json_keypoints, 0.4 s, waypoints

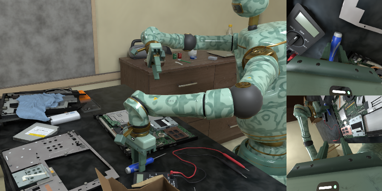R 510 191 223, -33 72 -61, 28 -55 -79, 40. L 490 541 14, 1 0 -100, 80 -60 1, 23. Camera 288 1239 532, 24 -90 -36, -96 -26 1
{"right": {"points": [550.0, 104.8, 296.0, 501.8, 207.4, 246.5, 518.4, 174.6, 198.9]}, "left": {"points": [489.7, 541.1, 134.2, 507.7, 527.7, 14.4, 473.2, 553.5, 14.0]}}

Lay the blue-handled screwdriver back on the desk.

{"right": {"points": [550.2, 105.0, 295.9, 502.1, 207.7, 246.4, 518.7, 174.9, 198.7]}, "left": {"points": [491.3, 541.8, 132.5, 513.1, 524.4, 12.6, 468.9, 557.3, 12.4]}}
